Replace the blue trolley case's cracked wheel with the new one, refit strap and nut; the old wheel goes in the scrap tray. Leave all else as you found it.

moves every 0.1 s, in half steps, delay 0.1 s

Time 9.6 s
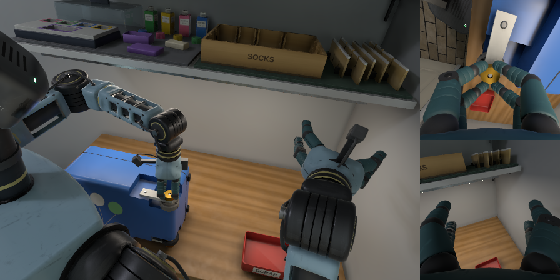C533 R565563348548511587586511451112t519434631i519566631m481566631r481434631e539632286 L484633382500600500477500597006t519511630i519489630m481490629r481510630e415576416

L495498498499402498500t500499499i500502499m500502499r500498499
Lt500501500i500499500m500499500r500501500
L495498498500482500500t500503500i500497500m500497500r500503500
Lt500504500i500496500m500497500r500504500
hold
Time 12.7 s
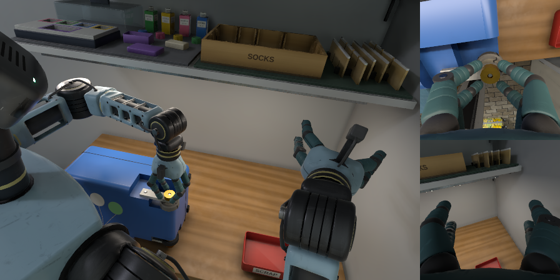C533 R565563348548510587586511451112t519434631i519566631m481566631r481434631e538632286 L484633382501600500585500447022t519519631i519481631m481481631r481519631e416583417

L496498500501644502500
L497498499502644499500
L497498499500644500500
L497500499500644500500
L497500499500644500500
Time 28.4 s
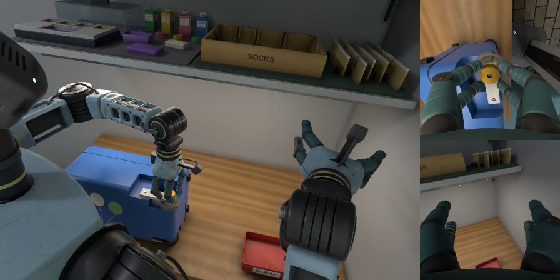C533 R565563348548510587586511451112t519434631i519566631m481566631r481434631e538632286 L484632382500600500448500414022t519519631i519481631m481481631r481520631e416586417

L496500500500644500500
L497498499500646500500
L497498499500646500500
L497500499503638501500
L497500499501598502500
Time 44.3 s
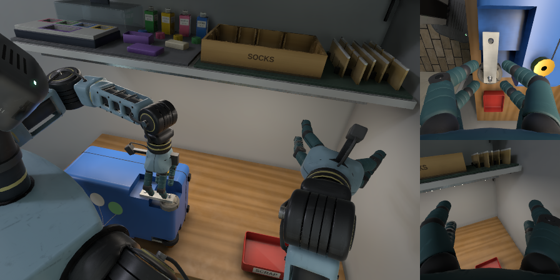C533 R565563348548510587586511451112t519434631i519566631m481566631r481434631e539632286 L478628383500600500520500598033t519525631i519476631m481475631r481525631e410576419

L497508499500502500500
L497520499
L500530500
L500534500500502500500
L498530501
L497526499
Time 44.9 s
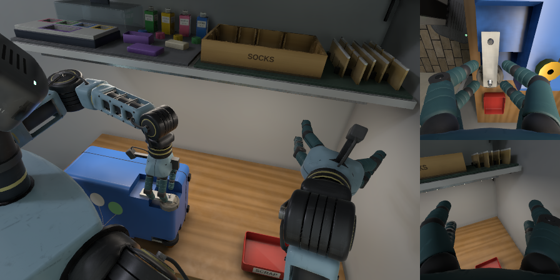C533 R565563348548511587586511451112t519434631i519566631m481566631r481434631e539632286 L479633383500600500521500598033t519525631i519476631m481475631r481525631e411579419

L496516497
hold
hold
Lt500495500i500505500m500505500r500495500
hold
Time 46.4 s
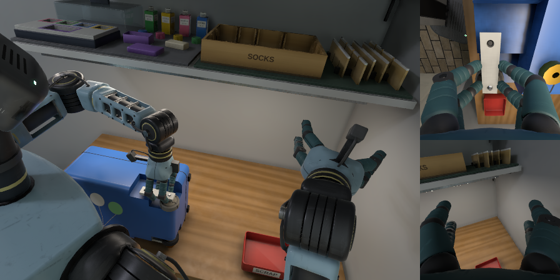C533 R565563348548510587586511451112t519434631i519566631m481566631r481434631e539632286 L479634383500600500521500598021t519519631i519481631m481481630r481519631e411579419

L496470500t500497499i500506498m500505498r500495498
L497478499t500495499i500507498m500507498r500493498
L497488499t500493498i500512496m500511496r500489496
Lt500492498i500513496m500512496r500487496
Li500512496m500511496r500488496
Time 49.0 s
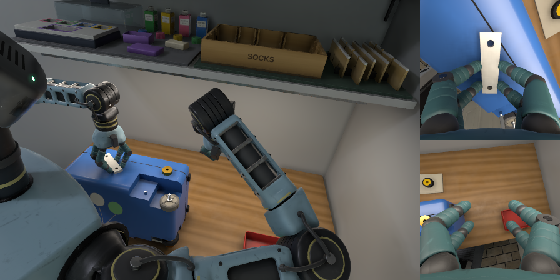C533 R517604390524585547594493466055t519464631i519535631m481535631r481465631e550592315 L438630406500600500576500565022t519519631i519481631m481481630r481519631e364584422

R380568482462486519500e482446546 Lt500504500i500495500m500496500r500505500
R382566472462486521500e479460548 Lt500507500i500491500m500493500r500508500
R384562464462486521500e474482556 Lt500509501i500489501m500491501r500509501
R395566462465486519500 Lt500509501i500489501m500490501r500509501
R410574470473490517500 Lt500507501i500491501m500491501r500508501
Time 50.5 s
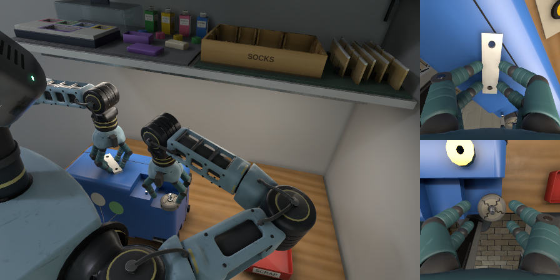C533 R483631382504599516598500480055t519464631i519535631m481535631r481465631e543591330 L438630406500600500576500565022t519520630i519481629m481481629r481519630e364584422

R501498497
R501498497
Lt500506501i500494501m500494501r500506501
hold
hold
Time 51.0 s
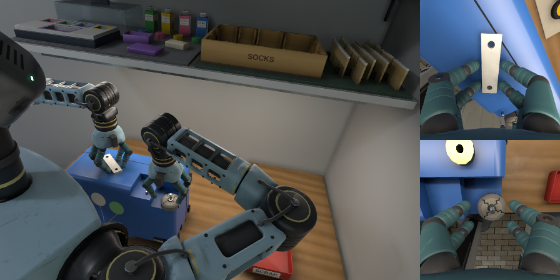C533 R483631381503599516598500480055t519464631i519535631m481535631r481465631e543591330 L438630406500600500576500565033t519525631i519475630m481476630r481524631e364584422

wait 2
L499488498t500503500r500504500
L500470500t500506501i500493501m500493501r500507501
L504442507506504499500t500509500i500490500m500490500r500510500
L507428517512508498500t500508500i500490500m500490500r500510500
L513436532523514496500
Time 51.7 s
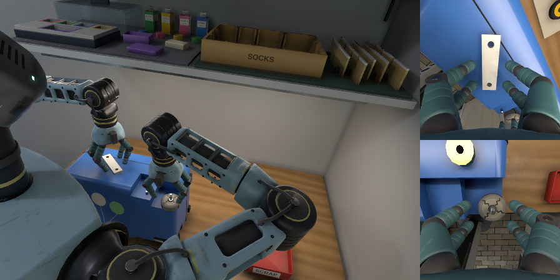C533 R483631382503599516598500480055t519464631i519535631m481535631r481465631e543591330 L438625407500600502577499564049t519533631i519468631m481468631r481532631e365582422

L519456547532520496500i500497500m500497500
L522480556538522495500t500501500
R499500498 L524492560541524496500
L524500560542524497500
L525504562543524499500
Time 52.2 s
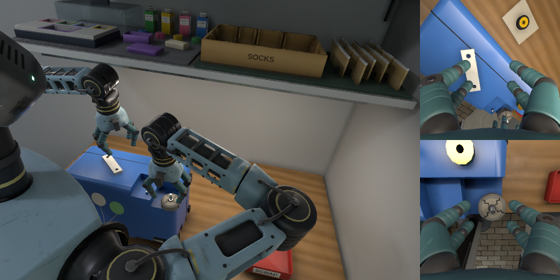C533 R483631382503599516598500480055t519464631i519535631m481535631r481465631e543591330 L442618418505597524585483551057t519537631i519463631m481463631r481537631e367579423

L527510565543526499500
L528518571542526502500e505504502
L533530580538530506500e506508503
L535542588534532511500
L538560593524534514500
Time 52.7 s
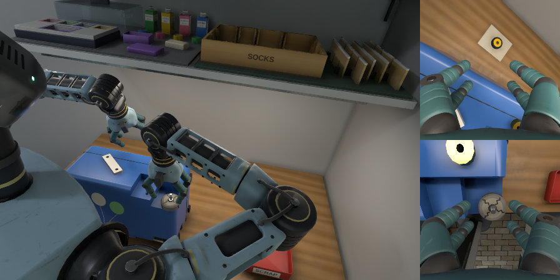C533 R483631381504599516598500480055t519464631i519535631m481535631r481465631e543591330 L448621434510587549593474527057t519537631i519463631m481463631r481537631e369580423

L539576595511532517500
L540592592499532519500
L537600587488530520500
L534610577479530521500
L529616569474530519500
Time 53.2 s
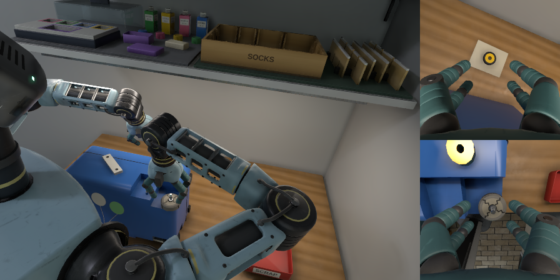C533 R483631382504599516598500480055t519464631i519535631m481535631r481465631e543591330 L457638454510587548599486504057t519537631i519463631m481463631r481537631e376587425

L526622559471530518500
L521622550469528517500
L517618539469526515500
L513608527470522512500
L510586517476518506500
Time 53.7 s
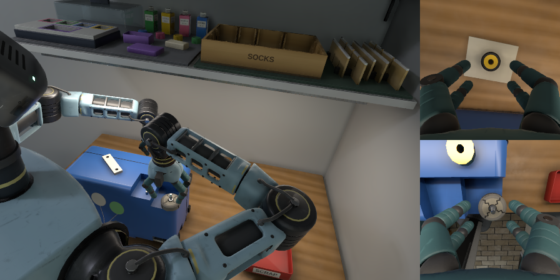C533 R483631382504599516598500480055t519464631i519535631m481535631r481465631e543591330 L461663465505596526599499486057t519537631i519463631m481463631r481537631e389597425

L506562510482512505500
L502536503489508501500
L500516500
hold
hold
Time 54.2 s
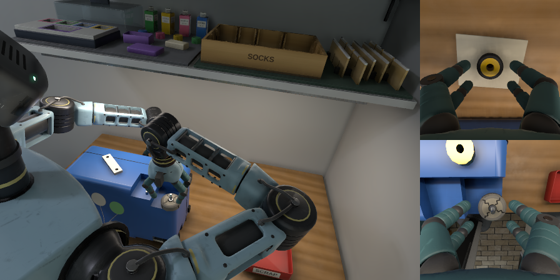C533 R483631381503599516598500480055t519464631i519535631m481535631r481465631e543591330 L463673467504599515598500479057t519537631i519463631m481463631r481537631e394601424

hold
hold
hold
L500498496
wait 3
R502510499 L500514500
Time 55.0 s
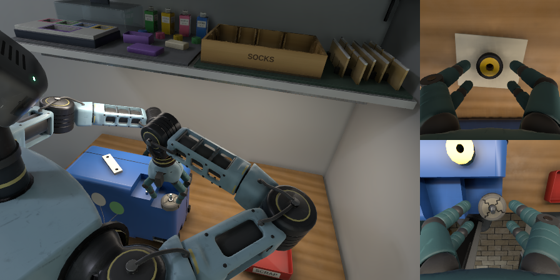C533 R483631381503599516598500480055t519464631i519535631m481535631r481465631e543591330 L463673467504599515598499479057t519537631i519463631m481463631r481537631e394601424

R505522502 L501530502
R507534501 L500544500
R507538501 L500548500
R503536498 L497544499
R501530497 L499538498
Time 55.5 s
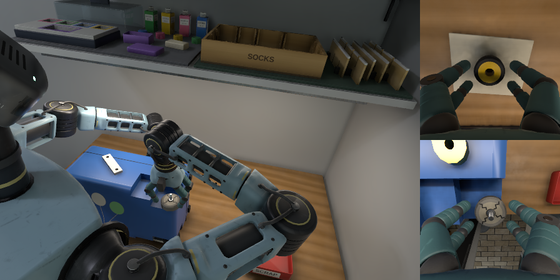C533 R485637382503599515598500480055t519464631i519535631m481535631r481465631e543594329 L463682467504599515598500479057t519537631i519463631m481463631r481537631e396605423

R499518498 L499524498
hold
R499502498
Rt500505500i500495500m500495500r500505500 Lt500495500i500505500m500505500r500495500
hold
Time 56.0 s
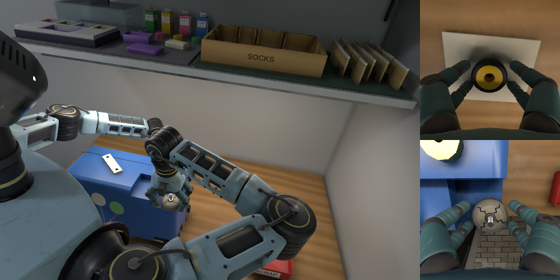C533 R485640382503599516598500480053t519465631i519535631m481535631r481465631e544595328 L463685467504599515598499479055t519536631i519464631m481464631r481536631e397607423

Rt500505500i500495500m500495500r500505500 Lt500495500i500505500m500505500r500495500
Rt500501500i500498500m500498500r500502500 Lt500495500i500505500m500505500r500495500
Rt500506499i500490498m500490498r500510498 Lt500499500i500502500m500502500r500498500
Rt500514497i500479495m500479495r500521495 Lt500493498i500510498m500511498r500490498
Rt500521494i500469489m500469489r500531489 Lt500486497i500521495m500521495r500480495
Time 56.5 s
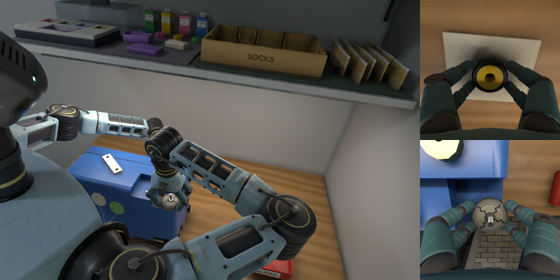C533 R485640382503599516598500480040t519472630i519528631m481528631r481472631e544596328 L463685467504599515598500479042t519529631i519471631m481470631r481530631e397607423

Rt500516495i500474491m500475491r500526491 Lt500483495i500525492m500525492r500475492
R499496498t500511498i500481495m500481495r500519495 L498496497t500488497i500519495m500519495r500481495
R499482498t499506499i500487497m500487497r500513497 L498484497t500493498i500514497m500513497r500487497
R499466498t499504500i500491498m500491498r500509498 L499468498t500496499i500509498m500509498r500491498
R498448497t499502500i500494499m500494499r500506499 L499452498t500497500i500507499m500506499r500494499
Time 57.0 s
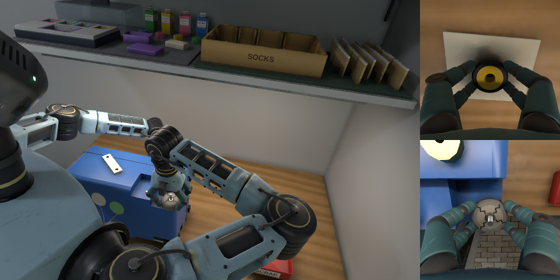C533 R485638382503599516598500480039t519472631i519528631m481527631r481472631e543595329 L463683467504599515598500479038t519527630i519472631m481473631r481528630e396606423

R496438497t500501500i500496499m500496499r500504499 L499442498t500498500i500505499m500503499r500496499
R497438499i500497500m500497500 L498444497t500499500i500503499m500502500r500496500
R499448498m500498500r500504500 L499450498m500502500r500497500
R499466498t499503499i500495499m500495499r500506499 L499468498r500496500
Ri500493499m500494499r500507499 Lt499498500i500505499m500504499r500495499
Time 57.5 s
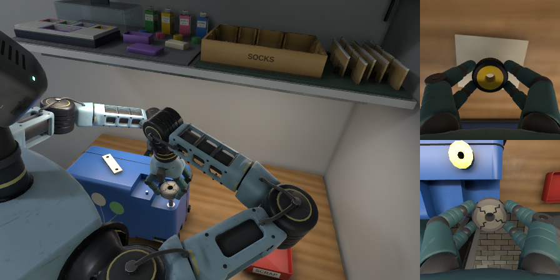C533 R484626382503599516598500480041t519471631i519528631m481528631r481471631e543589330 L463673468504599515598499479040t519528631i519472631m481471631r481529631e394601424

L498496497501500502500t499497500m500505499r500494499
hold
Rt500504499m500493498r500507498 Lm500504499r500495499
Ri500493498r500508498 Lt500498500i500504500m500503500r500496500
R510498497502500499500 L500488496502500499500t500499500i500502500m500501500r500498500
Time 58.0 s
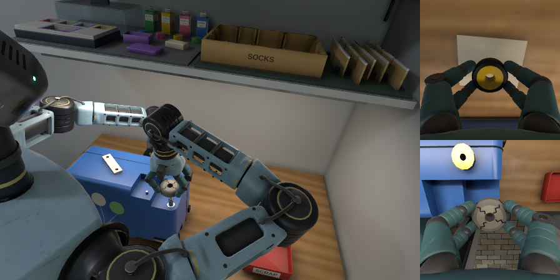C533 R484626382503599516598500480040t519472630i519528631m481528631r481472631e543589330 L463672467503599516598500479040t518528631i519472631m481472631r481529631e394601424

R525498495503500498500i500492498m500492498 L502474492508500498500t500500499i500501500r500499500e490480503
R553496493509500495500t500505499i500491498m500491498r500509498 L505448484516500496500m500501500
R582494491513502495500t500506499i500490498m500490498r500511498 L507420476527500494500i500501500
R608494488517502493500 L509396463533500493500t500497500i500505499m500505499r500495499
R626496488517500490500 L511382450535500492500t500494500i500511498m500510498r500489498
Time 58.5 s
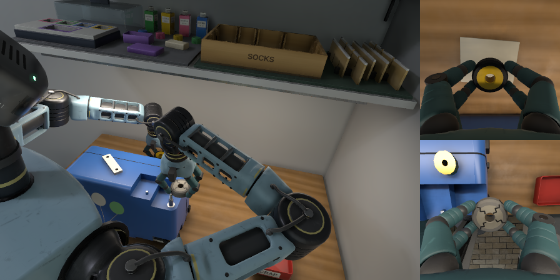C533 R496625382506597522598499479040t519472630i519528631m481528631r481472631e548590319 L464661464506596528598500479041t518528630i519471631m481471631r481529631e389594426

R634506485517500486500t499505499i500491498m500491498r500510498 L514378439535498492500t500492499i500513497m500513497r500487497
R634520483516500484500m500492498r500509498 L516378430533498493500t500494499i500510498m500510498r500489498
R632536482512502484500t499504499i500492498r500508498 L518384421531500494500t500496499i500507498m500506498r500493498
R628550479507502484500t500504500m500493499 L519390414527500494500t500498500i500505499m500504499r500495499
R624560480500502488500 L521398406522500495500t500499500i500503500m500503500r500497499
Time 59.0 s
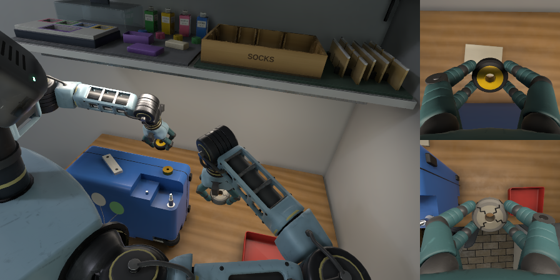C533 R524630379515594532597492478040t519472630i519528630m481528631r481472631e553593296 L468636451511586550598500479039t519527631i519472631m481472631r481528631e385583425

R621568479494500494500i500491498m500491498r500510498 L523406398516500496500i500502500m500502500r500498500
R617576481489500501500i500492498m500492498r500509498 L526420390t500500499i500502500m500501500
R613582481483498510500i500493499m500493499r500508499 L528436382498500501500i500501500m500501500r500499500
R607590482478498514500t499503499i500494499m500495499r500507498e499510498 L529456374487500505500
R601596485476498518500i500495499r500506498 L530474369476500506500t500497500i500505499m500504499r500495499
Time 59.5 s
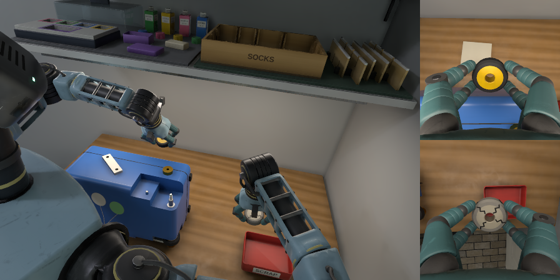C533 R549646375512596524598493480040t519472631i519528631m481528631r481472631e552596286 L473620428512583555598499479041t519528630i519471631m481471631r481529631e394575423

R585602489479500516500t499502500m501496499r501505499 L531488366467500507500t500494500i500510498m500510498r500490498
R564606492483500514500t500503500i501494499m501494499r501507499 L532498363461500508500t500493499i500512497m500511497r500488497
R540596494489500509500t500505499i501491498m501491498r501510498 L532502363456500508500t500495499i500509498m500508498r500491498e573502475
R519578497t500506499 L532504363456500508500t500497500i500506499m500505499r500494499
R503552498t500505499 L529510370458500507500t500499500i500504499m500503500r500496499
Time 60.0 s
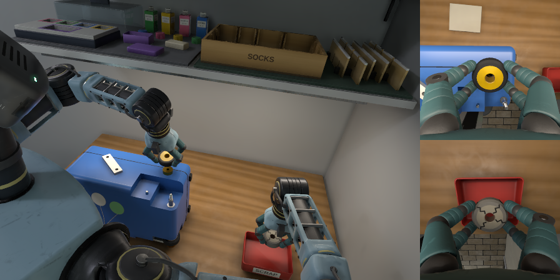C533 R563667373503599512598500481040t519472631i519528631m481528631r481472631e552601291 L481619400508594532598499479039t519527631i519472631m481472631r481528631e409574419

Rt500504500i501492499m501493499r501508499 L525520381463500507500i500503500m500502500r500497500
R496508500t499503500i501493499m501494499r501507499 L519532410469500506500t499500500i500502500m500501500r500498500
Ri501494499r501506499 L512540443i500501500m500501500
Rt499502499i501496499m501496499r501505499 L503536473r500499500
Rt500501499i501497499m501497499r501504499 L500522491m501500500
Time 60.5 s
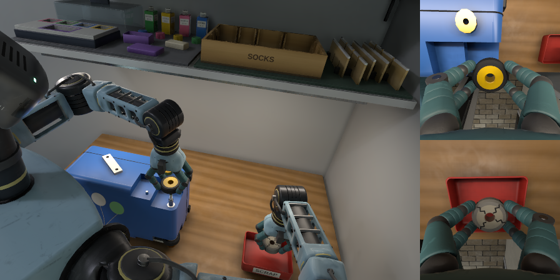C533 R563670373503599512598499481041t519471631i519528631m481528631r481472631e552602292 L485626382504599514598499480041t518528631i519471631m481471631r481529631e418579416

Rm501498500 Li500501500
Rt500503500i501494499m501494499r501507499
Rt500507499i501489498m501489498r501512497
Rt500509498i501485496m501486496r501515496 Lm500502499r500498499
Rt499507498i501487497m501488497r501513497 Li500502499
Rt499505499i501490498m501491498r501510498
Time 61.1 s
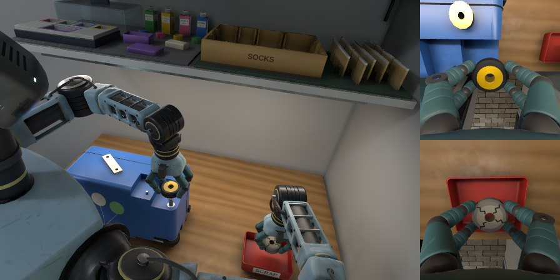C533 R563670373503599512598499481039t519472630i519528630m481527630r481472631e552602291 L485627382504599514598499480041t518528631i519471631m481471631r481529631e418580416

R496498500t499503500i501493499m501493499r501508499 L496498500i500503499m500503500r500497500
Ri501494499m501494499r501507499 Lt501497499i500505499m500505499r500495499
Ri501494499m501494499r501507499 Lt501496499i500506499m500506499r500493499
R496496500t500503499i501494499m501495499r501507498 L496500500t500497499r500494499
Ri501495499m501495499r501506498 Li500505499m500504499r500495499
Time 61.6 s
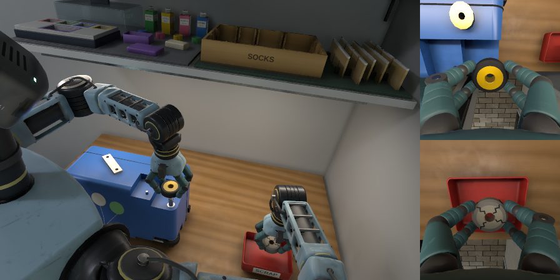C533 R562670373503599512598499481040t519472631i519528631m481528631r481472631e552602292 L485627382504599514598499480039t519527631i519472631m481472631r481529631e418580416

Ri501495499m501496499 Lt500499500i500504500m500503500r500496500
R497498499i501494499m501494499r501507499 Li500503500r500497500
R497500499t499506499i501490498m501490498r501511498
R496508497i501489498m501489498r501512498 L497510499497500499500r500497499
R496518497i501489498m501489498r501512498 L497520499496502500500t500499500i500502499m500502500
R494532497i501490498m501490498r501510498 L497530499m500501500r500498499
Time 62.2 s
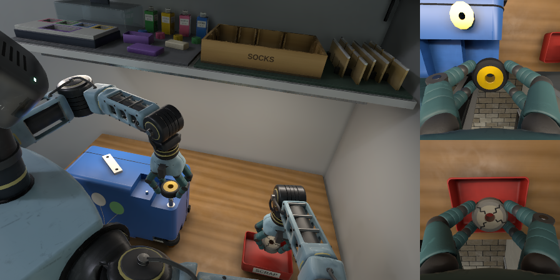C533 R562671373503599512598499481040t519472630i519528631m481528631r481472631e552602292 L485628382504599513598498480040t519528631i519472631m481471631r481529631e418581416

R495542498t500504499i501492498m501492498r501509498 L496530500
R495546498i501493499m501493499r501508499 L497532499498500501500m500503500r500497500
R496546497500500500500t500503500i501494499m501494499r501507499 L497530499t500498499i500504499m500504499r500495499
R496542497i501494499m501494499r501507499 L497530499i500505499m500505499r500494499
R497534499i501494499m501494499 L495530498r500495499
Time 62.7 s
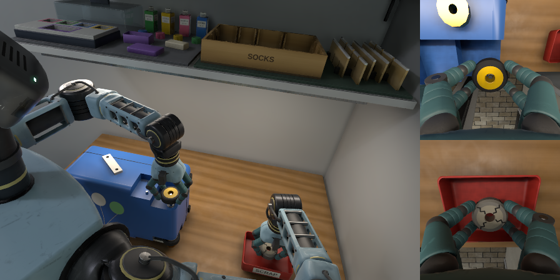C533 R562680373503599512598500481040t519472630i519528631m481528631r481472631e551605293 L485635382504599511598499479040t519528631i519472630m481471631r481529631e418584417

R497528499i501494499m501494499r501507499 L496528500t500498500r500494499
R497520499t499502500i501495499m501495499r501506499 L497524499t500496500i500507499m500506499r500492499
Ri501496499m501496499r501505499 L497516499m500507499
Ri501497500m501497500r501504499
Rt500502500i501497500m501497500r501504499 Lt500498500i500504500m500504499r500495499
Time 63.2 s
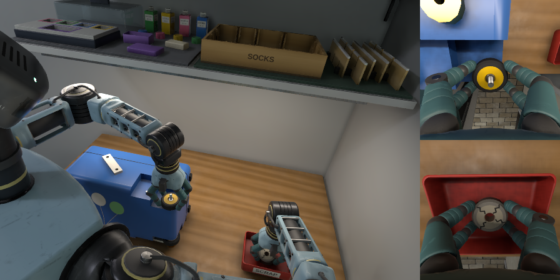C533 R562685373503599512598500481041t519471631i519528631m481528631r481472631e551607294 L485640382504599511598499479038t519527631i519473631m481472631r481529631e418586417

Ri501497500m501497500r501504499 Lt499499500i500503500m500502499r500496499
Ri501496499m501497499r501504499 Lt499500500i500502500m500501500r500497500
Rt500501499i501497499m501497499r501503499 Li500501500r500498500
Rt499500500i500499500m500499500r500501500 L497500499m500501500r500499500
Rt500500501i500500501m500500501r500501500 Lt501500500i500501500m500501500r500499500
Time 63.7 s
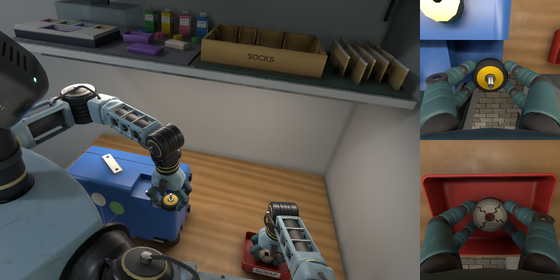C533 R562685373503599512598500481041t519471631i519529631m481528631r481471631e551607294 L485640382504599511598499479040t518528631i519472631m481471631r481529631e418586417

Rt500498500i500502500m500502500r500498500 Lt501502500i500498500m500498500r500502500
Rt500496500i500504500m500504500r500496500 Lt500504500i500496500m500496500r500504500
Rt500492500i500508500m500508500r500492500 Lt500508500i500492500m500493500r500507500
Ri500507500m500507500 Lt500506500r500505500
Rt500496500i500504500 Li500496500
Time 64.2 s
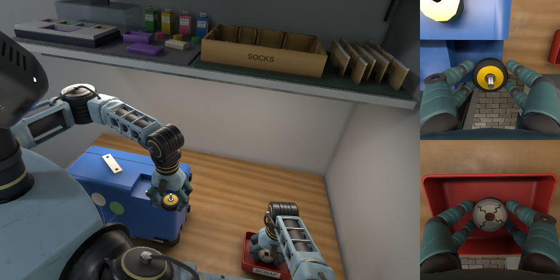C533 R562685373503599512598500481054t519465631i519534631m481534631r481466631e551607294 L485640382504599511598499479051t519534631i519467631m481466631r481534631e418586417

hold
R497490499 L496490500
R497476499 L497476499
R497454499 L497452499
R497434499 L497426499
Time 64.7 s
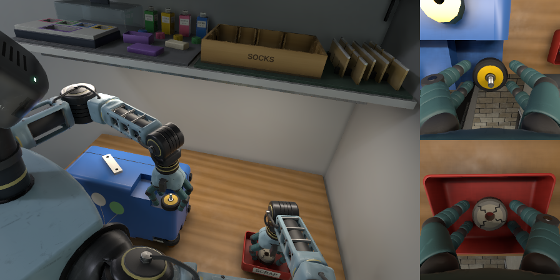C533 R562683373503599512598500481058t519462631i519537631m481537631r481463631e551606293 L485638382504599511598499479055t519536631i519464631m481464631r481535631e418585417

R498420501502500499500 L482412505499492498500t500489500i500511500m500511500r500489500
R498414501503500496500 L461412517497482499500t500495499i500508499m500508499r500492499
R498414505506500490500 L440432528495470498500t500497500i500504500m500504500r500496500
R497416511513500482500 L426458539495462498500t500495500i500505500m500505500r500495500
R499418514519502473500 L419480543493456499500t500492499i500511498m500511498r500489498
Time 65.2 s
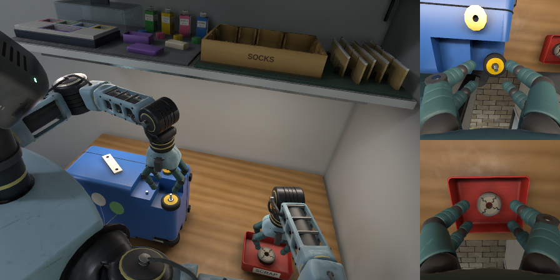C533 R562667373506599514598497481058t519462631i519537631m481537631r481463631e552601289 L479622385504599510599497490042t519530631i519471631m481471631r481529631e410579419

R498420517524502469500 L417494544493454499500t500496500i500504500m500504500r500497500
R500428516524502469500 L416498542493454499500t500494499i500509498m500509498r500491498
R499442514521502472500 L414498543494454501500t500501501i500497501m500498501r500502501
R500458512516500480500 L414498543494454501500i500497501r500503501
L414498543494454501500
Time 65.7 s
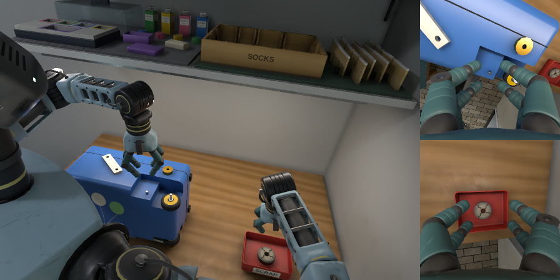C533 R563652377526592529595480478058t519462631i519537631m481537631r481463631e552597284 L462620394503600506597496522028t519523631i519479630m481479630r481521630e391580425

L414498543494454501500
R496498500499500498500 L414498543492454502500
L418500541493456504500
R497498499 L423504538495460503500
L439512529497466502500
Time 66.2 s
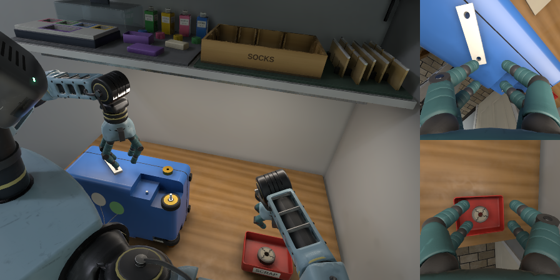C533 R563650378529590531595477477058t519462631i519537631m481537631r481463631e552597284 L445620403501600501585498552032t519525631i519476631m481476631r481524631e371583424

R499498498 L457522521497478502500
L476524511499488503500
hold
hold
hold
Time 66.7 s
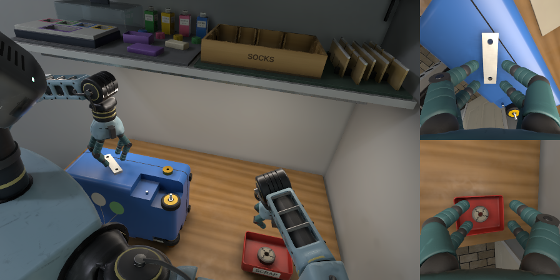C533 R563650378529590531595477477058t519462631i519537631m481537631r481463631e552597284 L438623406500600500578500563033t519525631i519476631m481476631r481524631e365585423

L499500498500500500500
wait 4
R499500498
hold
hold
L498510497
R499498498 L500520496
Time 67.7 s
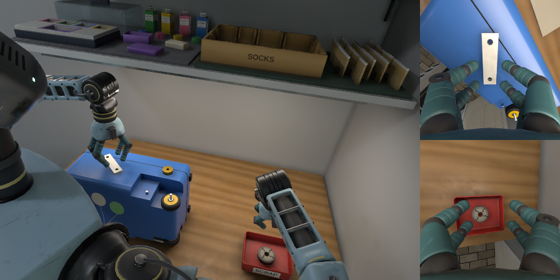C533 R563650378529590531595477477058t519462631i519537631m481537631r481463631e552597284 L438624406500600500578500563033t519525631i519476631m481476631r481524631e365585423

L500526496
L499526498
L497524499
L497522499
hold
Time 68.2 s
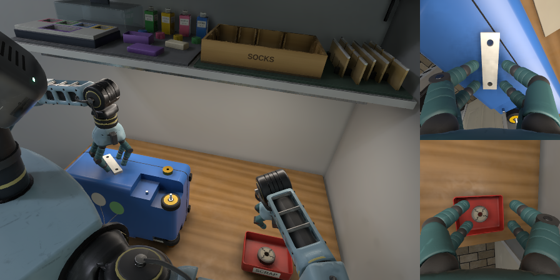C533 R563650378529590531595477477058t519462631i519537631m481537631r481463631e552597284 L438629406500600500578500563033t519525631i519476631m481476631r481524631e365587423

hold
hold
Lt500495500i500505500m500505500r500495500
Lt500492498i500512497m500512497r500488497
Lt500484494i500524491m500524491r500476491
Lt500479491i500530485m500530485r500469485
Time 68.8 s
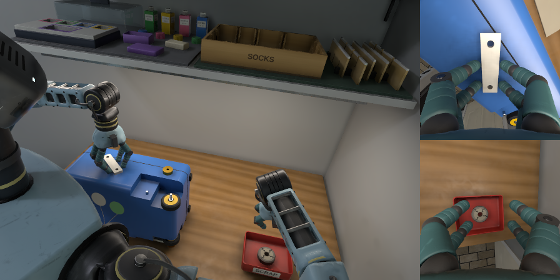C533 R563650378529590531595477477058t519462631i519537631m481537631r481463631e552597284 L438630406500600500578500563022t519520630i519481630m481481630r481519630e365588423

Lt500485495i500523490m500523490r500476490
L499494498t500488496i500521492m500521492r500479492
L499488498m500520492r500480492
L499482498i500520492
L499482498t500489496i500519492m500519492r500481492
